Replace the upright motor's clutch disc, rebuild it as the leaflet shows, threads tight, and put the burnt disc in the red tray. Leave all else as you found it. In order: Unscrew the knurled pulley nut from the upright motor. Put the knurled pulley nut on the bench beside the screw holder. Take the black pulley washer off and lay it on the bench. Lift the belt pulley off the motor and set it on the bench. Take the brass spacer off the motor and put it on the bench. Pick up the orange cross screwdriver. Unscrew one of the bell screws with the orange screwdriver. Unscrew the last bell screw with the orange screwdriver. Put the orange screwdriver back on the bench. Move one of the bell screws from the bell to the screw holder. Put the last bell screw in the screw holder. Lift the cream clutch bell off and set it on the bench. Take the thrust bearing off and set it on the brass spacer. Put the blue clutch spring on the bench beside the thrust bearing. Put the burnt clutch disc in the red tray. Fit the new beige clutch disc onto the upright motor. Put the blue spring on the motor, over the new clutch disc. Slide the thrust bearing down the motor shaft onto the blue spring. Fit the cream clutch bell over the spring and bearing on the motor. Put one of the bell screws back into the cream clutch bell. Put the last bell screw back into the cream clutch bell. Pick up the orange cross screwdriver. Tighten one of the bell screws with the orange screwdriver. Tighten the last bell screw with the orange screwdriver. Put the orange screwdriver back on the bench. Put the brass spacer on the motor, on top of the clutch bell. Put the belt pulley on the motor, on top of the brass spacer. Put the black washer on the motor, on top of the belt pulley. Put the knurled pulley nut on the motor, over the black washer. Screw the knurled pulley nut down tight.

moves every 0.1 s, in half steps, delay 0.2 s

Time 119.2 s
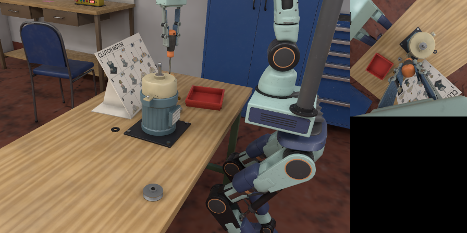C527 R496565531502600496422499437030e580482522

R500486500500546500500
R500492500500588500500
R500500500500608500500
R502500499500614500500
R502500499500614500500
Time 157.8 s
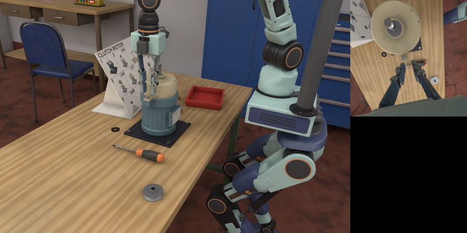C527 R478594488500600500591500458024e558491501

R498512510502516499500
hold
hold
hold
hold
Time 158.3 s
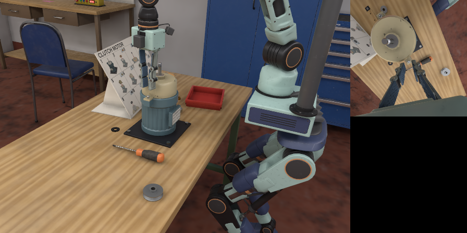C527 R478593492500600500577500436024e559491502

hold
R500512500
R500526500
R500538500
R500540500
R500528500
R500516500500500500476
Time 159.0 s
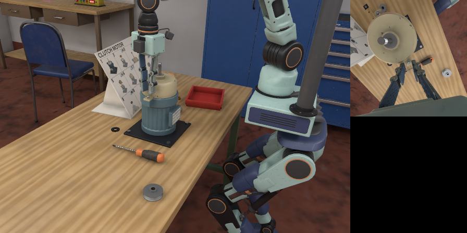C527 R478598492500600500577500437024e557492501

hold
hold
hold
hold
hold
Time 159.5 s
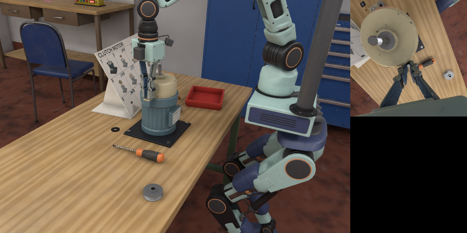C527 R478602492500600500577500437010e556493500

R500500500500498500500
R500500500500486500500
R500498500500470500500
R500498500500452500500
R499496498500440500500
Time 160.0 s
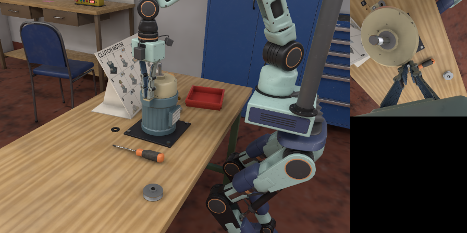C527 R478602492500600500580500440009e556492501

R500498500500446500500
R500498500500462500500
R500500500500480500500
hold
hold
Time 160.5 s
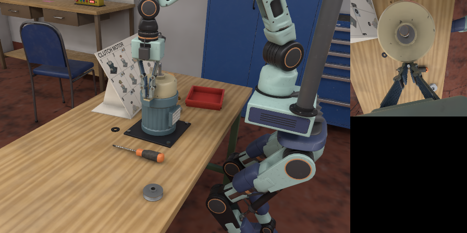C527 R478601492500600500598500481009e556492503

R500484500
R500464500
R501436502
R502414508
R504402522499502498500
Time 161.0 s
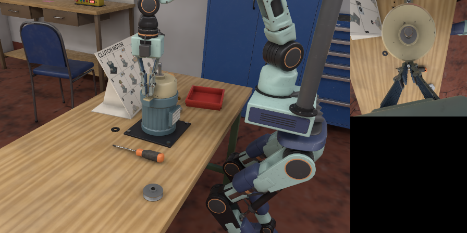C527 R478598492500600500599501484009e557491504

R506404539499504498500
R510424562499508498500
R513446583502510499500
R515476595502512499500
R516498599500512500500
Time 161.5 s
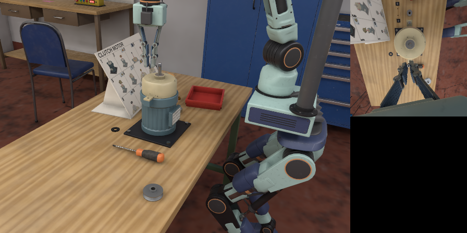C527 R479574500500600500598500480009e565487509

R514512584500510500500
R511516564502508499500
R507516543502506499500
R507516537
R510524553500506500500
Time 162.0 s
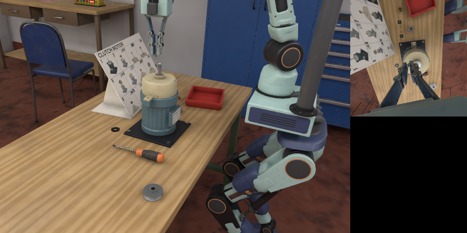C527 R483573523500600500596500471009e568485515

R514538571500510500500
R514552580500510500500
R514562580500510500500
R512574572501508502500
R511584564503508501500
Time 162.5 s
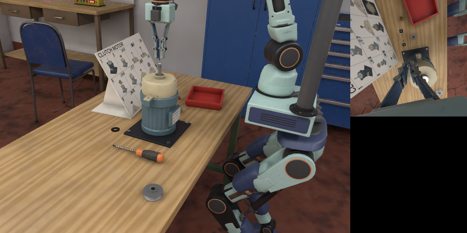C527 R486582539500600499594500465009e566486518

R509592551502506499500
R506598539500504500500e451524508
R504600527501504502500
R503602516
R503600507
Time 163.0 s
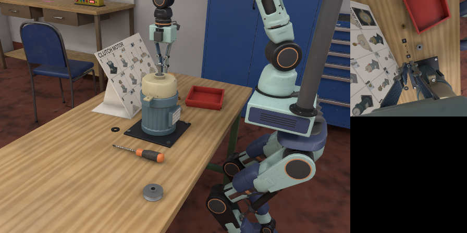C527 R488605555501600499591499459009e555491522

R501596502
R500570500
R500542500
R501518497
hold
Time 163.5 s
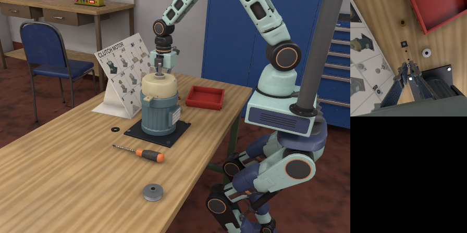C527 R488631558500600500591500458009e542500525

R500500500
hold
hold
R500508500
R500518500
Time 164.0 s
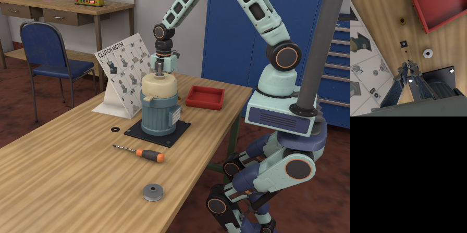C527 R488633558500600500591500458009e541501525

R500530500
R500536500
R500530500
R500520500
R500514500
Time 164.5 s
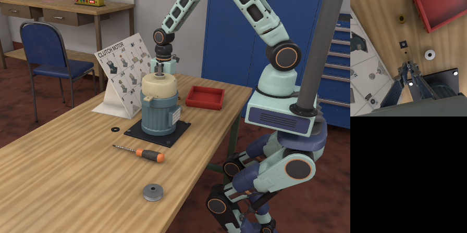C527 R488639558500600500591500458009e537503526

R500510500
R500506500
hold
hold
hold
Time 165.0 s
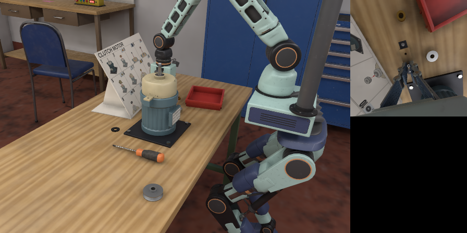C527 R488643558500600500591500458009e535505527

R500500500500500500514
hold
hold
hold
hold
hold
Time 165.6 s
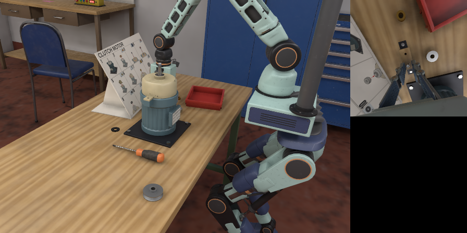C527 R488643558500600500591500458024e535505527

R500490500
R500474500
R501448497500492500500
R502418495500480500500
R502400486500458500500
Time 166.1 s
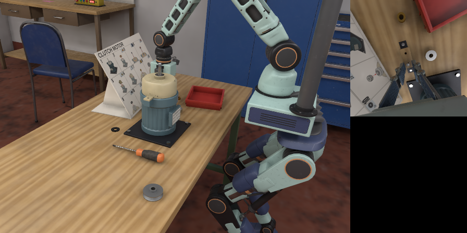C527 R488639558500600500591500458024e537504526

R505394478500430500500
R508400470499408498500
R509410467499394498500
R507422463499388498500
R509434463499386498500
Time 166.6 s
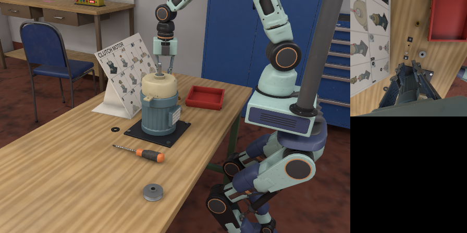C527 R490612552499600500599501517024e554492524

R509440463500386500500
R510444464500386500500
R510446464499386498500
R509446463499386498500
R509450463499386498500
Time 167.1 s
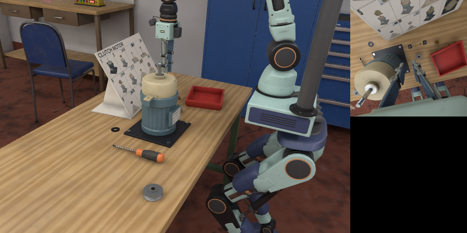C527 R493595542499600501532500595024e568485524

R509458463499386498500
R507482468499396498500
R507516472498414501500
R504538480498442501500
R503540492500474500500
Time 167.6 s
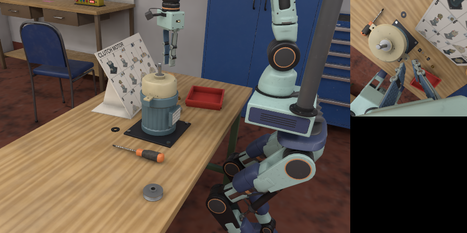C527 R495585533500600501436500577024e576483523

R501530497500492500500
R502514499
R500504500
hold
hold
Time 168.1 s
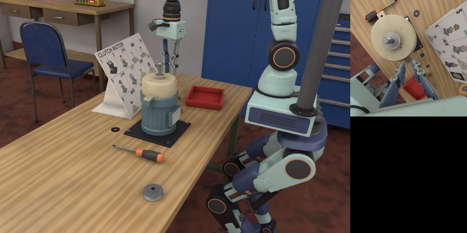C527 R496593531500600500422500563024e574484523

R500512500
R500524500
R498536501
R498538501
R500530500
R500516500500500500476
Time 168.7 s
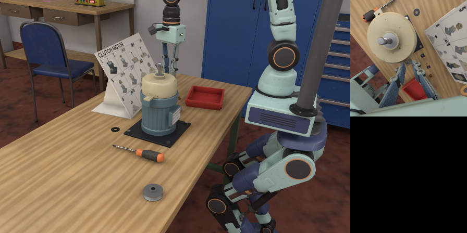C527 R495598531500600500423500563024e571484523

hold
hold
hold
hold
R500500500
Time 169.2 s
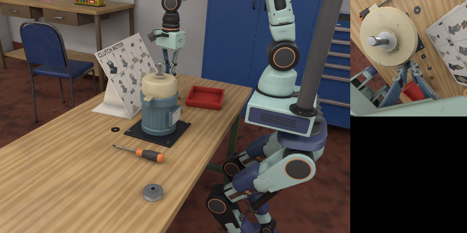C527 R495602531500600500423500563010e569485524

R500500500500498500500
R500500500500486500500
R500498500500470500500
R500498500500452500500
R500496500500440500500
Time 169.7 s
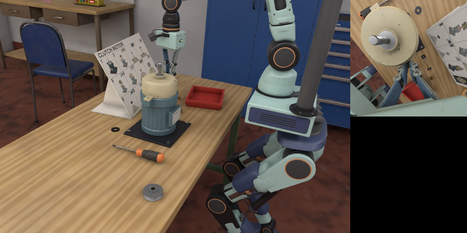C527 R495602531500600500420500560009e569485524

R500496500500446500500
R500498500500462500500
R500500500500478500500
hold
R500500500
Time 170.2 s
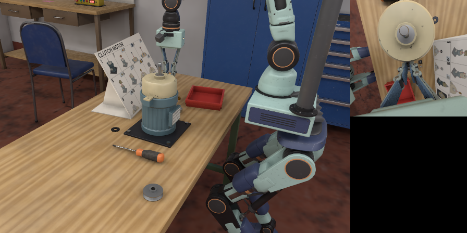C527 R495601531500600500402500519009e570485525

hold
R500498500
R498484501
R498468505500502500500
R499470521500506500500
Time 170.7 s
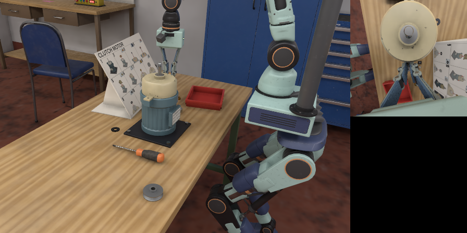C527 R495601531500600500401500516009e570485525

R498486541500510500500
R494514567500514500500
R493540583500518500500
R494556594500520500500
R492562590500520500500
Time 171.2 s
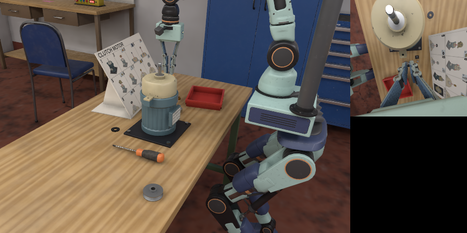C527 R494598542500600500403500525009e570485526

R494572580501518502500e449528531
R494586567503516501500e444532531
R497594546503512501500e445536533
R499596529
R500574513501502502500
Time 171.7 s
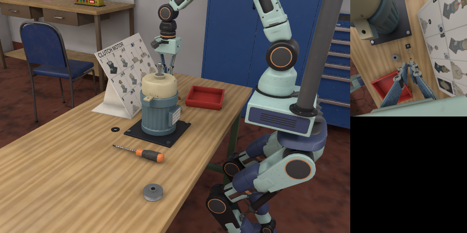C527 R492618563501600500409501541009e556492536

R499548503
R500522500
hold
hold
hold
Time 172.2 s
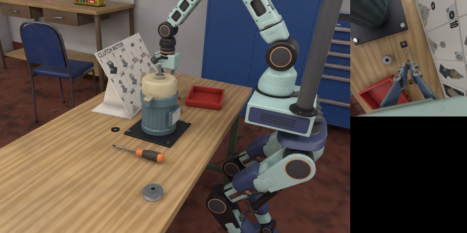C527 R492633566500600500409500542009e547499542

R500510500
R500520500
R500530500
R502536499
R502530499
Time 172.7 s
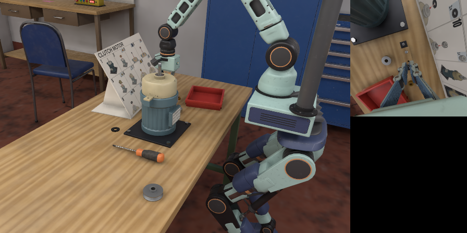C527 R492636566500600500409500542009e546500542

R500520500
R500514500
R498512501
hold
hold
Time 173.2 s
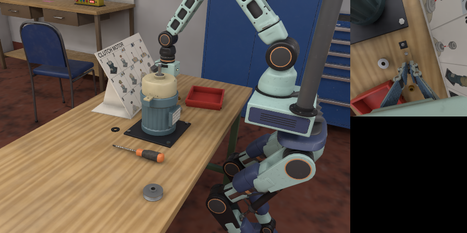C527 R492642566500600500409500542009e542503544

hold
R502500499500500500513
hold
R500500500
hold
R500498500
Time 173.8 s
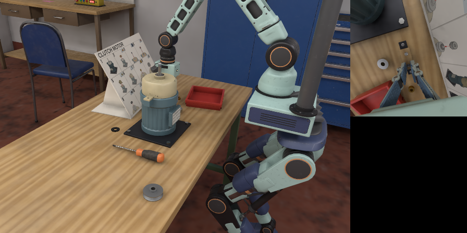C527 R492643566500600500409500542020e542504544

R500486500
R500466500
R499438498500504500500
R498416492500506500500
R497402484500512500500
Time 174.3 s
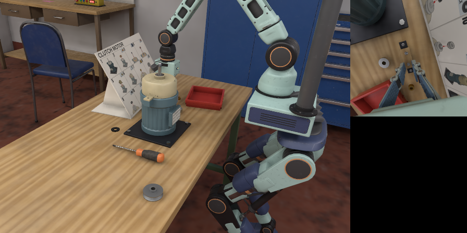C527 R492639566500600500409500542023e544502544

R498400477499520498500
R495400467499528498500
R495406458499534498535
R493410448499540498500
R492414442500548500500
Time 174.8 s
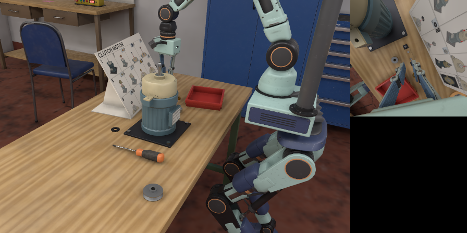C527 R492614561500600500417500556023e557491535

R492420433500554500500
R492424428499558498500
R490426425499562498500
R490428425499562498500
R490430425499562498500
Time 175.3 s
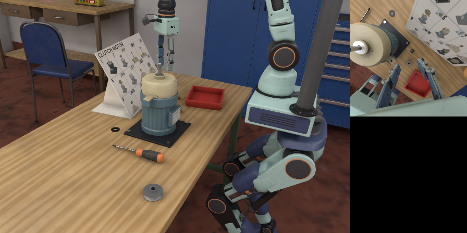C527 R490590544500600500450500587058e568485525

R490432425500562500500
R490432423500564500500
R490440425497562499500
R491470435497554499500
R495504447500544500500
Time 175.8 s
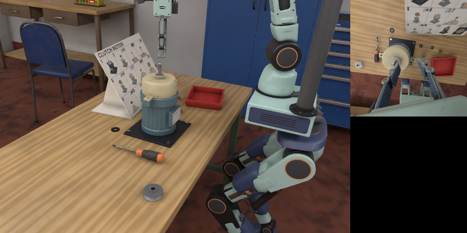C527 R488571523500600501508499600058e574483519

R496546469500528500500
R498572483500514500500
R500566496
R500544500
R500522500498500501500
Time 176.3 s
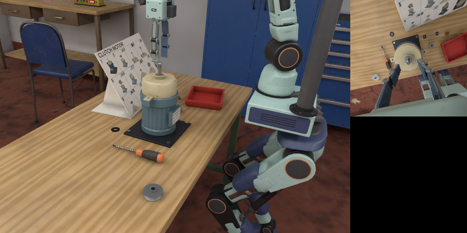C527 R487575511500600501541499591058e571484517

R500506500
hold
hold
R500512500
R500526500
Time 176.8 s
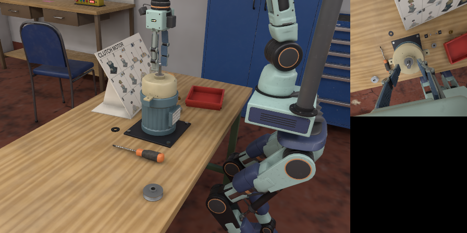C527 R487581511500600500541500591058e570485517

R501534502
R501536502
R501528502
R500514500
R500504500
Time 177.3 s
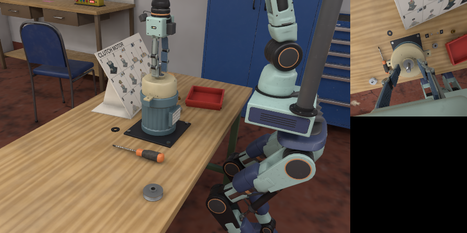C527 R487588511500600500541500591058e568485517

hold
R500500500500500500460
R500500500500500500460
R500500500500500500460
R500500500500500500460
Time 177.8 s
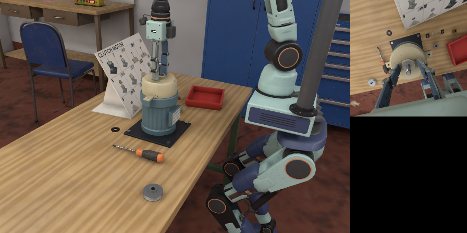C527 R487590511500600500541500591055e567485517

R500500500500500500490
R500500500500500500490
R500500500500500500490
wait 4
R500482500
R500462500
R498428501
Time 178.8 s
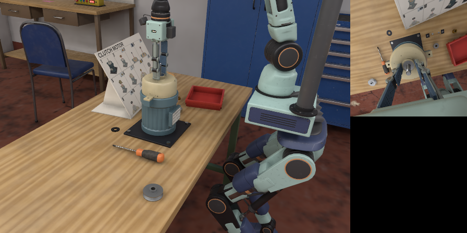C527 R487590511500600500541500591041e567485517

R498398501
R500384500
R499388498
R492392488
R486406476
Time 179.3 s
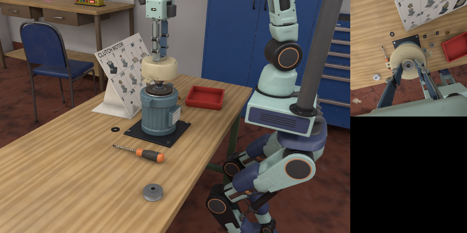C527 R487570511500600500541500591041e573484517

R473444449
R462482425
R455514411
R453532407
R453538407e443530461
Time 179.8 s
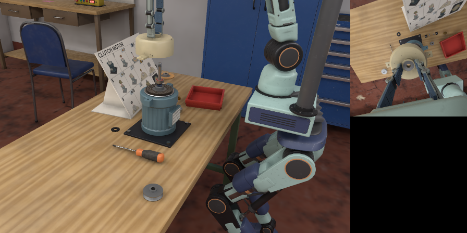C527 R481551501501600500541500591041e568485515

R453538407
R453538407
R451538408
R451538408
R455540411
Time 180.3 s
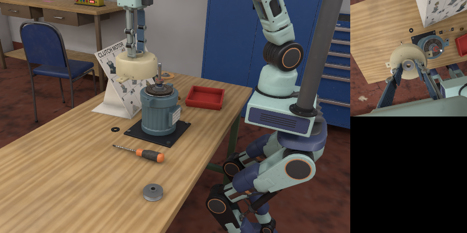C527 R469561476501600500541499591041e551494504

R458548413
R458558418
R464572431
R470584443
R477594458
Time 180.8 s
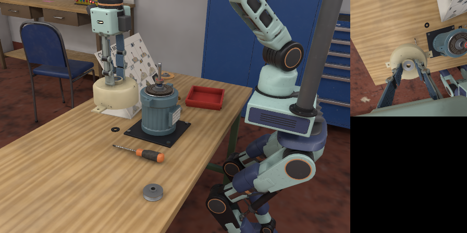C527 R457575451501600500541499591041e535512490

R485600474
R492606488
R497606499
R501608502
R502602504
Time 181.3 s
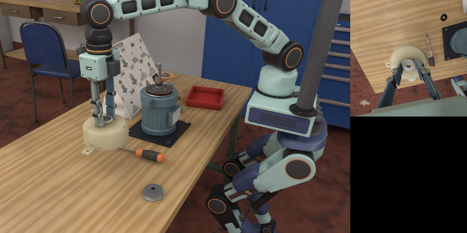C527 R451602440500600500541500591041e528525483

R501586502
R501564502
R501540502
R501522502
R501506502
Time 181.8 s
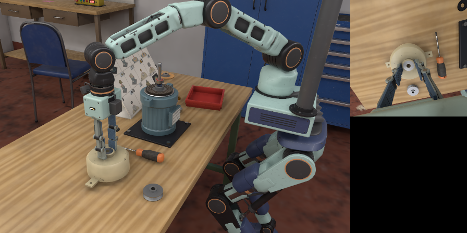C527 R451628440500600500541500591041e525532481

hold
hold
R500504500500500500516
hold
hold
